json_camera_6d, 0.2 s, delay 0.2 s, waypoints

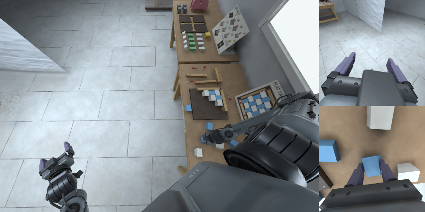R 366 269 855, -1 36 93, -2 93 -36, 47. L -508 230 522, -72 -35 60, 66 -62 43, 94. Base. Head -36 69. Camera 926, 0 -36 -93
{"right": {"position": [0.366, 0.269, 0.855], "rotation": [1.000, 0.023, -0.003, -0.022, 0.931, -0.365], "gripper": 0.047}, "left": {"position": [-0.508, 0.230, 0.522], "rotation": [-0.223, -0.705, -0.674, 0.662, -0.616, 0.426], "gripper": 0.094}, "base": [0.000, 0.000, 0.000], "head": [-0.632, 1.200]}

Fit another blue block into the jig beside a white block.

{"right": {"position": [0.367, 0.240, 0.809], "rotation": [1.000, 0.019, -0.010, -0.021, 0.932, -0.361], "gripper": 0.037}, "left": {"position": [-0.508, 0.230, 0.522], "rotation": [-0.231, -0.701, -0.674, 0.661, -0.622, 0.421], "gripper": 0.094}, "base": [0.000, 0.000, 0.000], "head": [-0.632, 1.200]}
